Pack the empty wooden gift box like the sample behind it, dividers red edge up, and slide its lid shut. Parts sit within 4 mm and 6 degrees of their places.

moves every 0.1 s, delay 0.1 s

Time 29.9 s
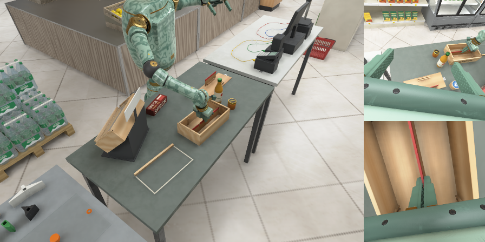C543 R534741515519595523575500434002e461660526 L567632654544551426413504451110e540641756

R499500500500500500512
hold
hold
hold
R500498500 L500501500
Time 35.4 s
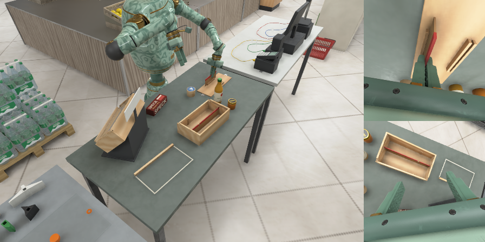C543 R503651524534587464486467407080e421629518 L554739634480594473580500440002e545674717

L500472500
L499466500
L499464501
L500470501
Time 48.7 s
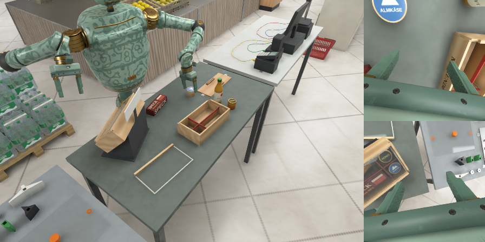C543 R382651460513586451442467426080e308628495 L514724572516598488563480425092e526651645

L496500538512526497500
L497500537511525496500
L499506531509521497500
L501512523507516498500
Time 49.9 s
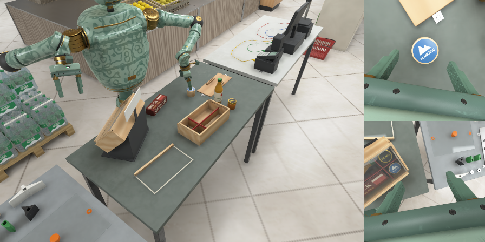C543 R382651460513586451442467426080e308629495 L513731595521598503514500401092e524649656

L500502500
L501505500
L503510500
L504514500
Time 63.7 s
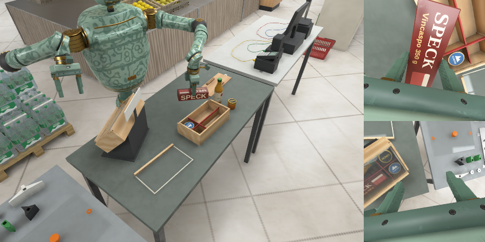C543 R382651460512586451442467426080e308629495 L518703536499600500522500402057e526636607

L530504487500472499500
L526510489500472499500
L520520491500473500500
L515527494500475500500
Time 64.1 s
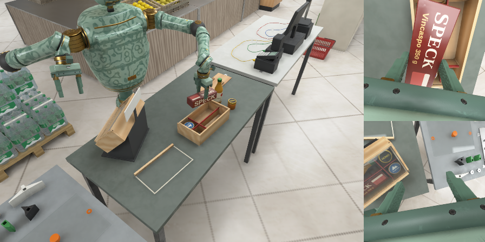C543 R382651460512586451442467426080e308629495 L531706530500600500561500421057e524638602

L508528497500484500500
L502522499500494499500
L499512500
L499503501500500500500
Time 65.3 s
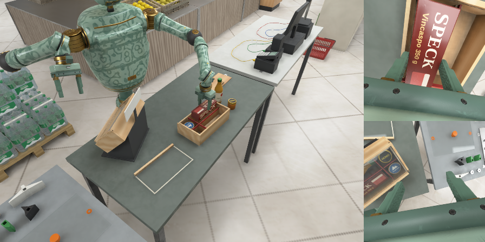C543 R382651460512586451442467426080e308628495 L534726529500600502576501435057e519648595

L499514500
L499507500
L500502500
hold
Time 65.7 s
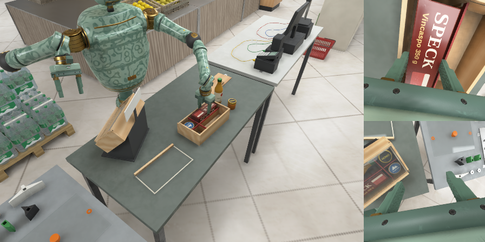C543 R382651460512586451442467426080e308628495 L534732529500600502576501435057e517651593

L499498501
hold
hold
L500500500
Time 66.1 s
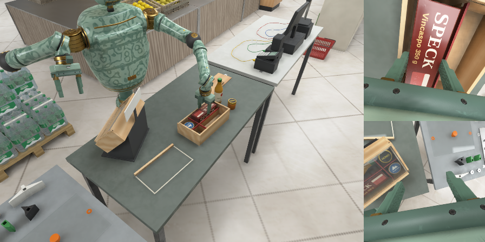C543 R382651460512586451442467426080e308628495 L534732529500600502576501434057e517652593

L500503500
L499507500
L499511501
L500512501
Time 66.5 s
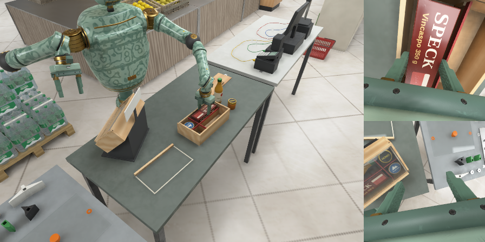C543 R382651460512586451442467426080e308628495 L534735529500600502575501434057e516653593

L500511500
L500508500
L500504500
hold
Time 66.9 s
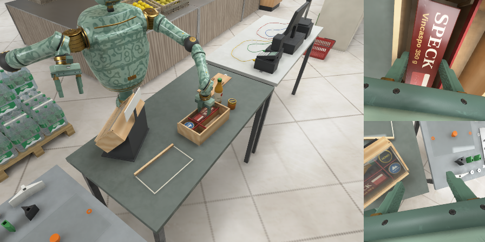C543 R382651460512586451442467426080e308628495 L534740529500600502576501434057e514656591

hold
L500499501
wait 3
L499500500500500500510
L499500500500500500503
L500497500
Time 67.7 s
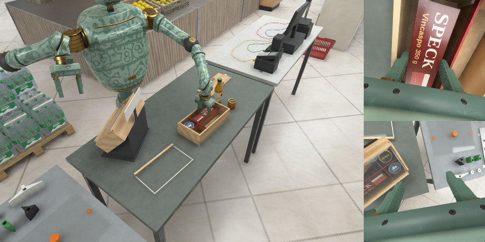C543 R382651460512586451442467426080e308628495 L534740529501600502575501434064e514657591

L500493501
L500485501
L500476501
L501470502500502500500
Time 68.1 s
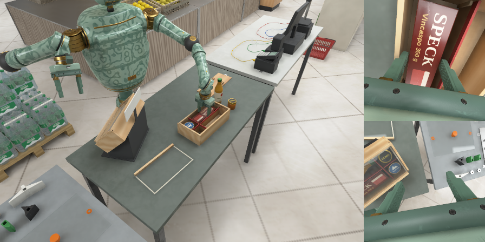C543 R382651460512586451442467426080e308628495 L534737529501600502576501434060e515655592

L502468505501504500500e511479509
L505470512502509499500e512478513
L509473521502516497500
L513475528502523496500
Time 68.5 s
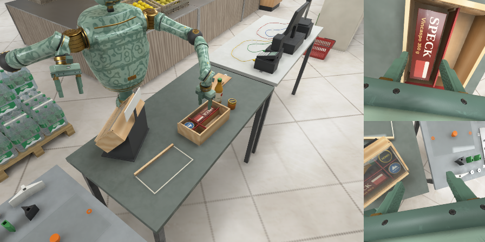C543 R382651460512587451442467426080e308629495 L535724531502600503571501429060e520646597

L515477533503526495500
L516477534503527495500
L515478534502528495500
L515478533502528494500
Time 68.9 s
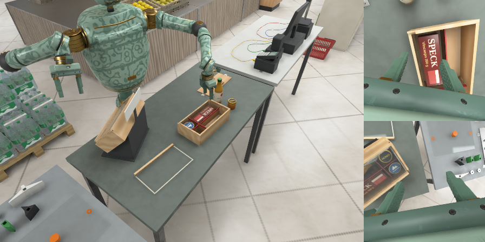C543 R382651460513586451442467426080e308629495 L541713544510599504540500408060e527640611

L516478533501528494500
L516477533500528494500
L515478533500527494500
L515478532500527494500
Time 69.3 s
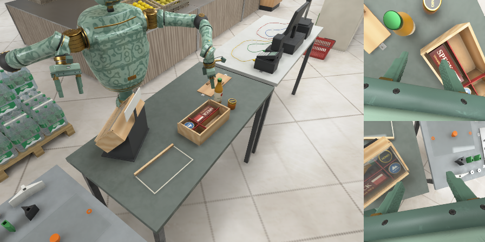C543 R382651460513586451442467426080e308629495 L548704559520598499498499400060e529636630

L515477531499528494500
L514483527498525495500
L513495520499519496500
L510506511499512497500
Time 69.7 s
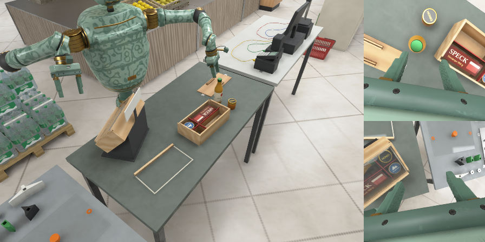C543 R382651460513586451442467426080e308629495 L554695572526596488459499409060e527635650

L507513503500505499500
L504512499
hold
L500501500
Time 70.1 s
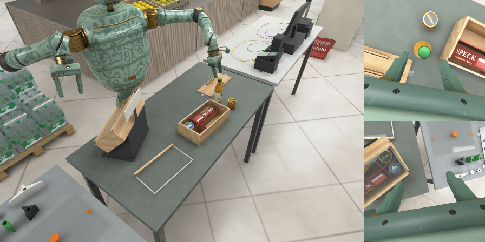C543 R382651460512586451442467426080e308629495 L557699575527595485449500414060e526636653

hold
hold
L501503499
L502506499
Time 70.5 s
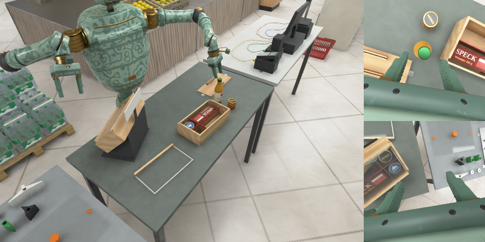C543 R382651460513586451442467426080e308629495 L558699575527595485450500414060e526636653

L503512499
L504517498
L504520498e502503492
L504519497
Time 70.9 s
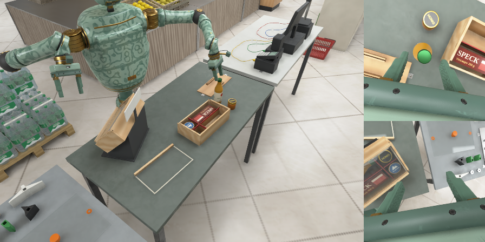C543 R382651460513586451442467426080e308629495 L559705574526595485450500414060e527638651

L504513498
L502508500500500499500
L501503500
hold
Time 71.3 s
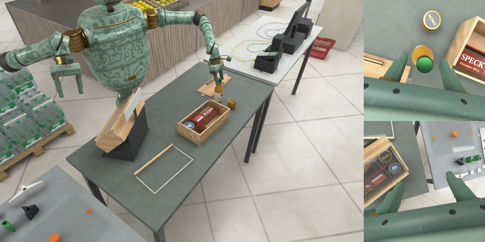C543 R382651460512586451442467426080e308629494 L561711573527595485450501414060e527639648

hold
L500500500500500500462
hold
hold
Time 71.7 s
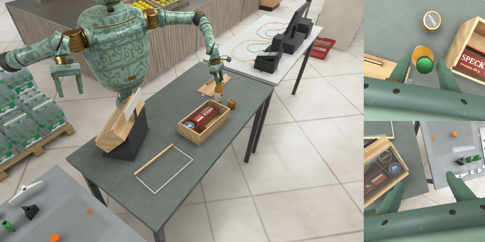C543 R382651460512586451442467426080e308629494 L561711573527595485450501413033e527639648

hold
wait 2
L499493500
L500485501500499500500
L501476504499496499500
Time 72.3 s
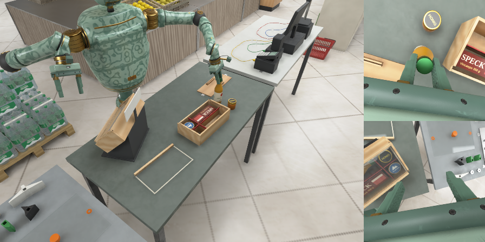C543 R382651460512586451442467426080e308629494 L561711573527595485450501414027e527639648

L501471510499491499500
L503474518499482498500
L504479525499474497500
L505483529500471497500
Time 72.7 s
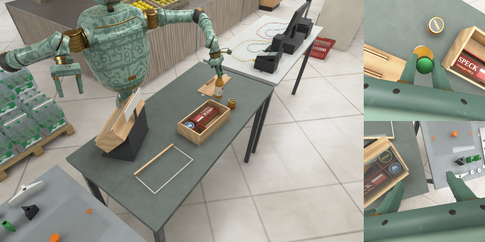C543 R382651460512586451442467426080e308629494 L561701577531595489463501407027e526636652

L505483530500471497500
L504483530500470497500
L504483531500470497500
L504483530500470497500
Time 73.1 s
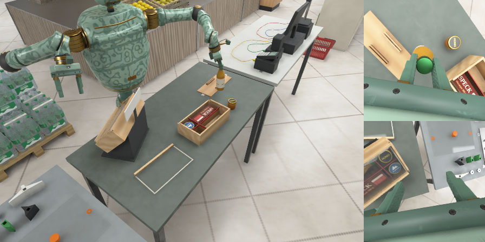C543 R382651460512586451442467426080e308629494 L563694590537593504506501400027e525634658

L504484531500470497500
L503483531501470497500
L502483531502470497500
L502483530502470497500
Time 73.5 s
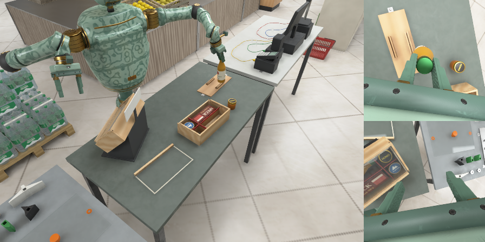C543 R382651460512586451442467426080e308629494 L565687604535592520549501413027e524632661

L502484530502470497500
L502483531503470497500
L502483530503470498500
L501484529503471498500
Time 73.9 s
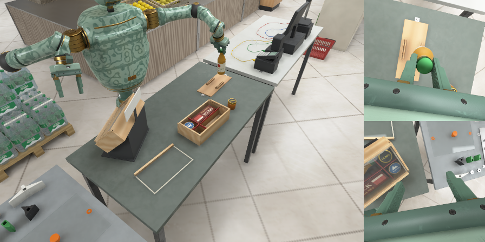C543 R382651460512586451442467426080e308629494 L565681617525589537582501442027e523631663

L501485526503473498500
L500488520502480498500
L500492512501487499500
L500495506
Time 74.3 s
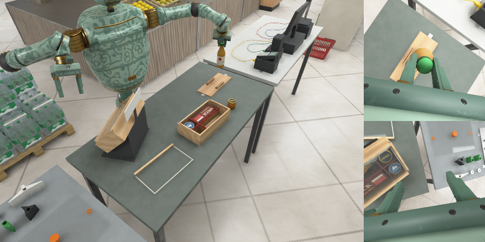C543 R382651460512586451442467426080e308629494 L566675627510588547597501477027e522629663

hold
hold
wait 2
L499499500
L499499500501499500500
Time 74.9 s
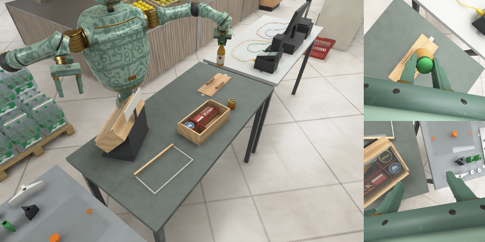C543 R382651460512586451442467426080e308629494 L566674629508588547598501481027e522629664

L499499500
hold
hold
B501500497
B502499487
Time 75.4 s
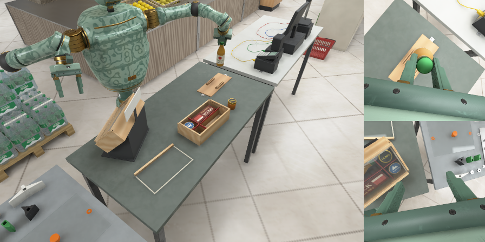C543 R382651460512586451442467426080e308629494 L566674629508587548598501482027e522629663

B504497472
B507495458
B509494447
B510494437
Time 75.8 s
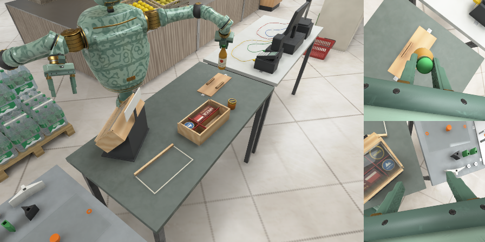C543 R372651460509586450437466430080e300629500 L568674614511587547597501475027e527629652

B511493431
B512492428
B512492427
B512493430
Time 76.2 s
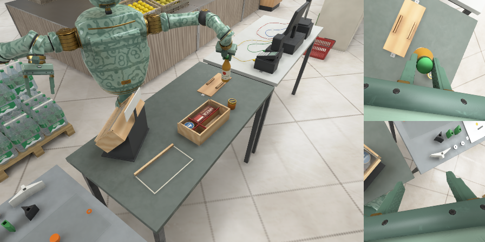C543 R344651462498586450424466445080e282629516 L568674574521587544590501456027e535629619

B511493436
L500499501 B509494445
B507496457
B505497470
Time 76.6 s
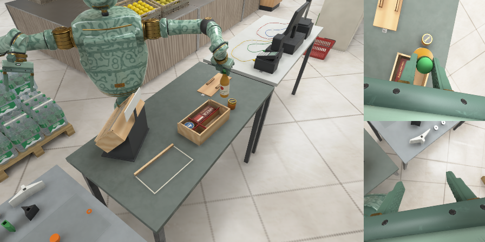C543 R319651469489587451414467460080e268629535 L559674536529587539579501439027e537629586

B502498485
hold
hold
hold
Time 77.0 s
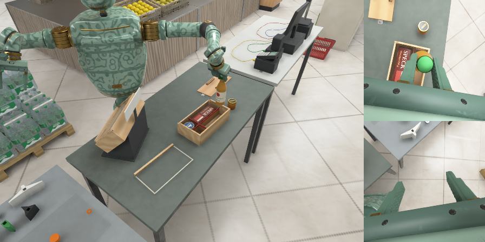C543 R312651473486587452412467465080e265629541 L555674525531587538576501435027e536629577

hold
hold
hold
hold
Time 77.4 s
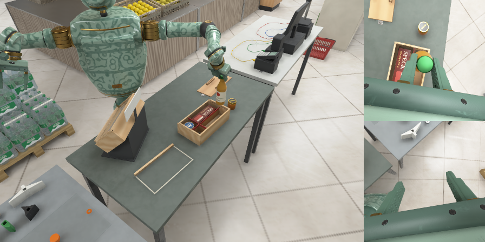C543 R312651473486586452412467465080e265629540 L556674526531587538576501435027e536629577

L500501501
L501505502
L503511504
L504516505
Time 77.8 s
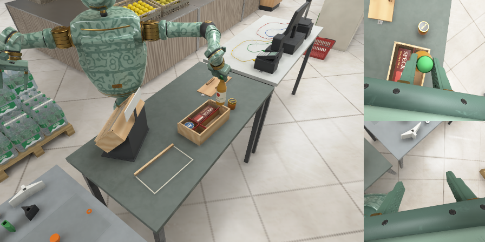C543 R312651473486586452412467465080e265629540 L556676526531587537576501435027e536629578

L504520506500501499500
L504521506
L504522506
L503524505
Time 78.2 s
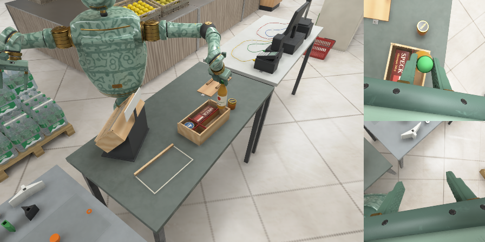C543 R312651473486586452412467465080e265629540 L558684528532587537575500434027e536632580

L501527503
L500528501
L499528500
L499528500499500500500
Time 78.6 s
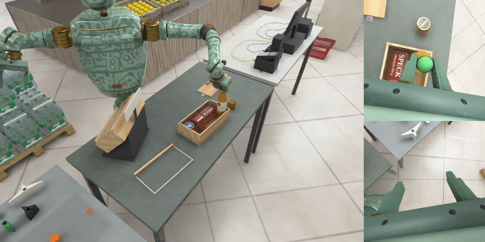C543 R312651473486586452412467465080e265629540 L559697530532587537576500434027e536634580

L499524501
L499519501
L499512500
L498506499
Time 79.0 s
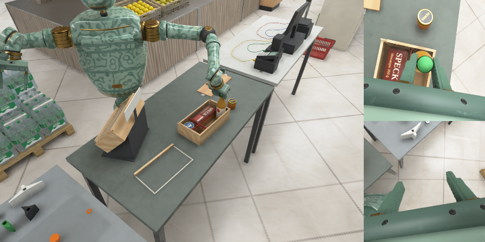C543 R312651473486586452412467465080e265629540 L559708530533587536576499434027e536636578

L496501497500500501500
L492501493498500502500
L487502486497500504500
L482503480495500505500
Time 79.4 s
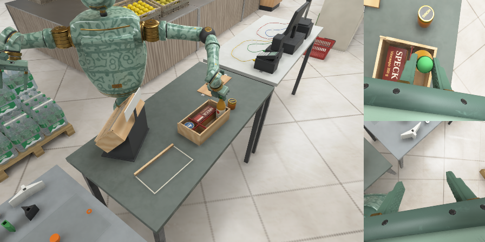C543 R312651473486586452412467465080e265629540 L558709528532588536576499434027e536637576

L479505477494500506500
L478506477494500506500
L479508477494500506500
L479510477494500506500
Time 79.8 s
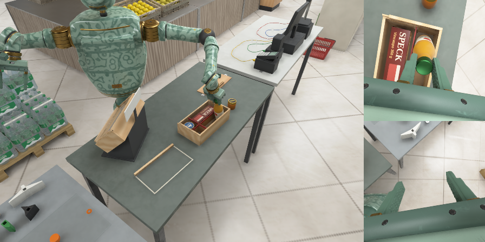C543 R312651473486586452412467465080e265629541 L549710518525592529575500434028e535637571

L479512478494500505500e497501486
L480513478494500505500
L481514479494500506500
L482516480493500506500
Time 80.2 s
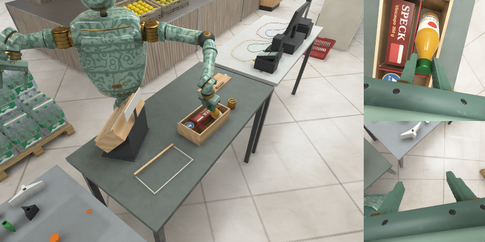C543 R312651473486587452412467465080e265629540 L541716508518596521575500434028e533638565

L482519481493500505500
L483520483494500505500
L486520486494500505500
L491518490495500505500
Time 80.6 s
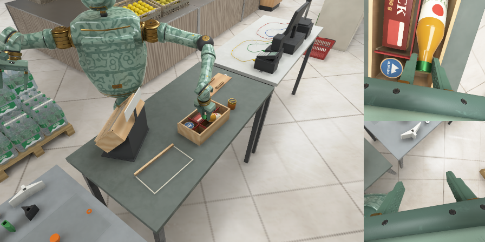C543 R312651473486586452412467465080e265629540 L533724500511599512575500434028e531642560

L500511501496500503500
L509505511498500502500
L514504517
L513504514
